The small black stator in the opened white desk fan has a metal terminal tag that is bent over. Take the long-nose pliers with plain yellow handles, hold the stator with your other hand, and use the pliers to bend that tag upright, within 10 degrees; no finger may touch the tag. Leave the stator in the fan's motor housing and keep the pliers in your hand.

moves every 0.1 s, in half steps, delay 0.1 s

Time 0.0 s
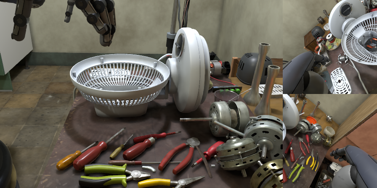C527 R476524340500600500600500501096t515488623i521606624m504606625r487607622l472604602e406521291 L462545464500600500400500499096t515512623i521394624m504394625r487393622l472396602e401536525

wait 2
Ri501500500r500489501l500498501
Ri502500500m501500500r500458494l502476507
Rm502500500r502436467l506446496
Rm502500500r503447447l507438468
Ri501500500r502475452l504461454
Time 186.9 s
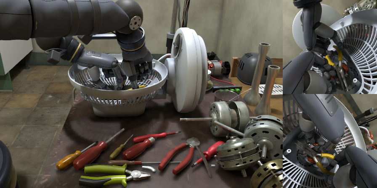C527 R503582413521595478502522597000t515537624i517557625m507545563r490543556l478542551e433520353 L485587424532595503406532493005t514462622i524443624m506441624r490459561l479459555e424530497

R510492502491502489500
R510492502491502489500
R512490503489502489500
R512490503489502489500
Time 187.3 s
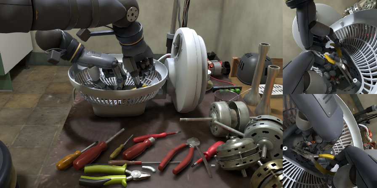C527 R505580413529591471506529596000t514537624i517558625m507545563r490543556l478542551e434518354 L485587424532595503406532493005t514462622i524443624m506441624r490459561l479459555e424530497

R510490504491504489500t504516494i502482493e500480504
R508494503492502491500t504519493i502479491e500480504
R507494501492502492500t505523491i504476489
R505500502t504525489i501472486
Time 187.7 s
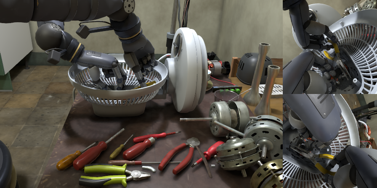C527 R507577413535586463510535593000t516539623i525557626m507545563r490543556l478542551e434514356 L485587424532595503406532493005t514462622i524443624m506441624r490459561l479459555e424530496

R504500500499500498500t505527487i498470483
Rt509530484i505467481
Rt511531485
R503500501i506468482
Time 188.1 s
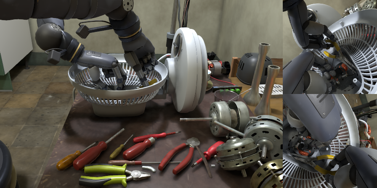C527 R507577413536586463511536593000t511539623i517557625m507545563r490543556l478542551e434514356 L485587424532595503406532493005t514462622i524443624m506441624r490459561l479459555e424530497

hold
hold
hold
hold
R504500500501498502500t512531484
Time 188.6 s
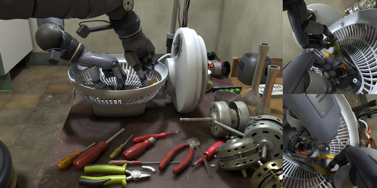C527 R507577413536586463511536593000t512539623i517557625m507545563r490543556l478542551e434514356 L485587424532595503406532493005t514462622i524443624m506441624r490459561l479459555e424530497

R504496500503498503500
R507492501504500505500
R506492499
R507492501502498504500
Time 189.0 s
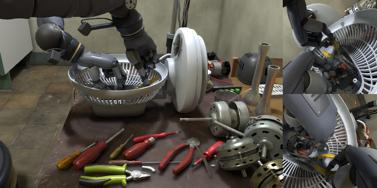C527 R508575414534587465509534594000t512539623i517557625m507545563r490543556l478542551e434514357 L485587424532595503406532493005t514462622i524443624m506441624r490459561l479459555e424530497

R506494499
R504498500501500502500
hold
hold
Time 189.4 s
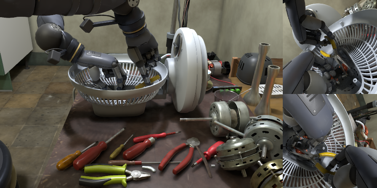C527 R509574413534588466508534594000t515538623i517557625m507545563r490543556l478542551e434514358 L485587424532595503406532493005t514462622i524443624m506441624r490459561l479459555e424530497

R503500501501500502500
R504498500
R504498498502502504500
R504498498503504503500
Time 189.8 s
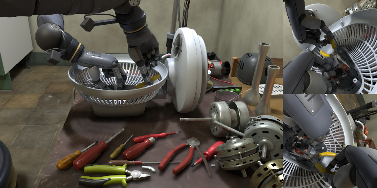C527 R509573413532588466508533594000t515538623i517557625m507545563r490543556l478542551e434514359 L485587424532595503406532493005t514462622i524443624m506441624r490459561l479459555e424530497

R501500497503510503500t510531484
R497502497503514503500
R496504495503516501500
R495504493503518501500
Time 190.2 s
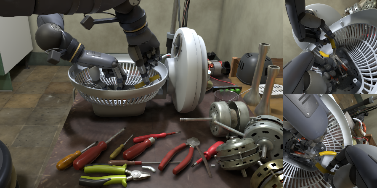C527 R508573413528590466516531594000t516538624i517557625m507545563r490543556l478542551e434513357 L485587424532595503406532493005t514462622i524443624m506441624r490459561l479459555e424530497

R495504493503518501500
R496504495503514501500
R498504496503510501500
hold
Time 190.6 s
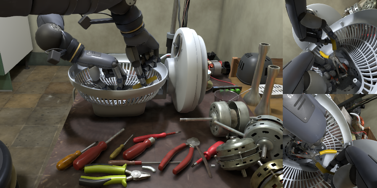C527 R507574412524590465526529592000t517538624i517557625m507545563r490543556l478542551e434513353 L485587424532595503406532493005t514462622i524443624m506441624r490459561l479459555e424530497

R500502500500502500500
R500502500500502500500
hold
hold
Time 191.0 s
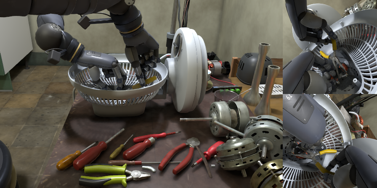C527 R506574411524590465527529592000t517538624i517557625m507545563r490543556l478542551e434513353 L485587424532595503406532493005t514462622i524443624m506441624r490459561l479459555e424530496

R507504501500496504500
R510506504500492511500
R509506507498490512500
R507506510495488509500
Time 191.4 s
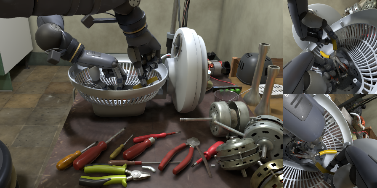C527 R507574412520592465521531593000t517538624i517557625m507545563r490543556l478542551e434514359 L485587424532595503406532493005t514462622i524443624m506441624r490459561l479459555e424530496

R505506513494486507500
R505506513494484507500
R505506511495486504500
R502506510495488504500t507531484
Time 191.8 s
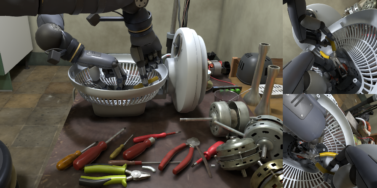C527 R508575414520591464509535593000t517538624i517557625m507545563r490543556l478542551e432515371 L485587424532595503406532493005t514462622i524443624m506441624r490459561l479459555e424530496

hold
hold
hold
hold
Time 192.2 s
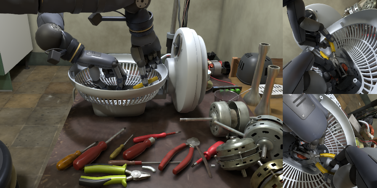C527 R508575415520591464506536593000t517538624i517557625m507545563r490543556l478542551e430516376 L485587424532595503406532493005t514462622i524443624m506441624r490459561l479459555e424530496

R503502501
hold
hold
R502502499504498498500
R501502497507496497500
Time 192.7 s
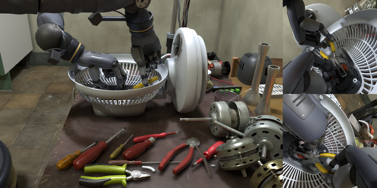C527 R508575415521591464505535593000t517538624i517557625m507545563r490543556l478542551e431516374 L485587424532595503406532493005t515462622i524443624m506441624r490459561l479459555e424530496

R499500494512496497500
R498498496514496496500
R498500496514496496500
R498500496512496497500t505531485i507467482
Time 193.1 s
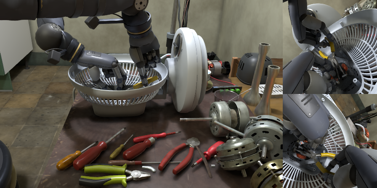C527 R508575414525593473503527596000t518538624i516557625m507545563r490543556l478542551e433516361 L485587424532595503406532493005t514462622i524443624m506441624r490459561l479459555e424530497

hold
hold
hold
hold
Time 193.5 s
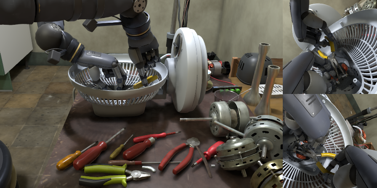C527 R507575414526593476502524597000t517538624i516557625m507545563r490543556l478542551e433517358 L485587424532595503406532493005t514462622i524443624m506441624r490459561l479459555e424530497

R501502497502498499500
R498500496506496498500
R498498494507496495500e502496464
R498498494507496495500
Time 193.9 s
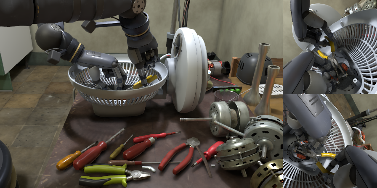C527 R507574414529593479501522598000t517538624i516557625m507545563r490543556l478542551e434517354 L485587424532595503406532493005t514462622i524443624m506441624r490459561l479459555e424530497

R497498493505502496500
R496500491502508499500
R496500486500514500500t504530485i507467481
R496500484498518501500
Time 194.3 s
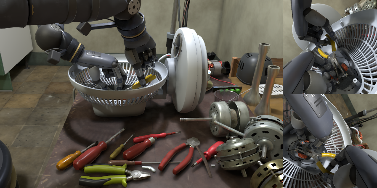C527 R506574412530593479506520598000t517538624i516557625m507545563r490543556l478542551e434516348 L485587424532595503406532493005t514462622i524443624m506441624r490459561l479459555e424530497

R496502484496520502500
R497502488493520503500
R497502493493520503500
R498502494493518503500
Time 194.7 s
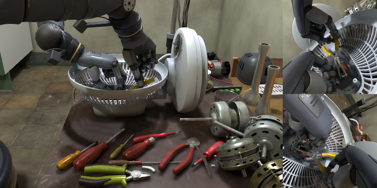C527 R504574409525593471520524595000t517538624i516557625m507545563r490543556l478542551e434514346 L485587424532595503406532493005t514462622i524443624m506441624r490459561l479459555e424530497

hold
R501502497498504501500
hold
Rt503530485
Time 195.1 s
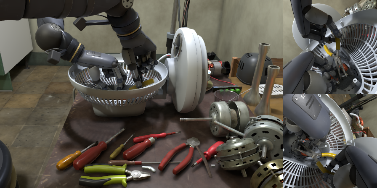C527 R504574408523592468525526593000t517538624i516557625m507545563r490543556l478542551e434513346 L485587424532595503406532493005t514462622i524443624m506441624r490459561l479459555e424530497

hold
hold
R503504501501498502500
R505506502500494504500
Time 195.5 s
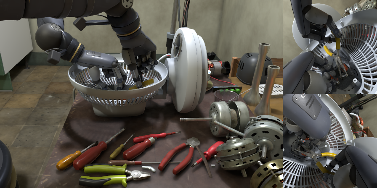C527 R504574408522592468524526593000t517538624i516557625m507545563r490543556l478542551e434513347 L485587424532595503406532493005t514462622i524443624m506441624r490459561l479459555e424530497

R505506502500494504500
R506506504500494504500
R507506501501496506500
R506508499501500508500
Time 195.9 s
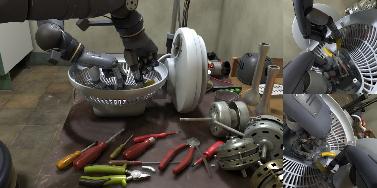C527 R505575408520593469519527594000t517538624i516557625m507545563r490543556l478542551e434515350 L485587424532595503406532493005t514462622i524443624m506441624r490459561l479459555e424530497

R506506498501500506500
hold
R505504502497496503500t502530485
R506504508495492504500
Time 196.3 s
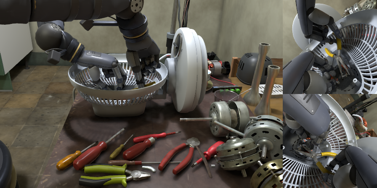C527 R506576408517593469517528594000t516538624i516557625m507545563r490543556l478542551e434515353 L485587424532595503406532493005t514462622i524443624m506441624r490459561l479459555e424530497

R507504510495490504500
R508502508495490504500
R507504506495490504500
R504504505496492502500
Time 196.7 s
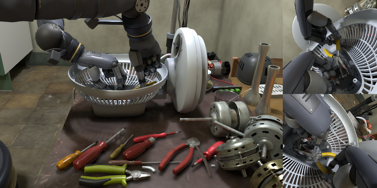C527 R507576410517593467509532594000t516538624i516557625m507545563r490543556l478542551e433516363 L485587424532595503406532493005t514462622i524443624m506441624r490459561l479459555e424530497

hold
R503502501 L501518502
hold
hold
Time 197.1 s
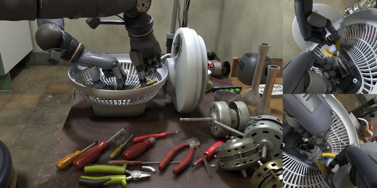C527 R507576410518593467508533594000t516538624i516557625m507545563r490543556l478542551e433516364 L486587424532595503406532493005t514462622i524443624m506441624r490459561l479459555e424530497

hold
Rt501523490i505473487
Rt500508498i501490497
Rt500499500i500501500
Rt500498500i500502500
hold
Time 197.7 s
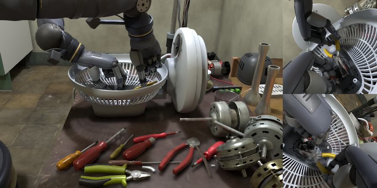C527 R507576410518593467508533594001t516536624i516559626m507545563r490543556l478542551e433516364 L486587424532595503406532493005t514462622i524443624m506441624r490459561l479459555e424530497

hold
Rt500498500i499501500m500500501
Rt500497500m500501503r500499502l500499501
Rt499495500i499504500m500500505r500498506l501498505
